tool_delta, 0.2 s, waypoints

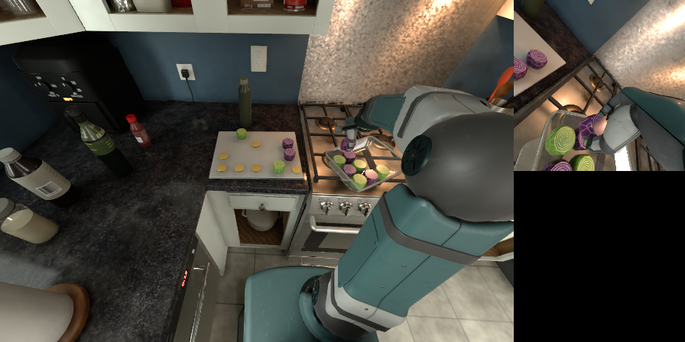R 342 475 538, 15 99 -2, 14 0 99, 24, tips 15 20 124, 15 73 126, 6 44 64. Base. Head 0 50. Camera 1539, 0 77 64, 100 0 0

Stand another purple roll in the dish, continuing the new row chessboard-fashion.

R443496509502499511485t500507499i501493499m500500500 B500500500
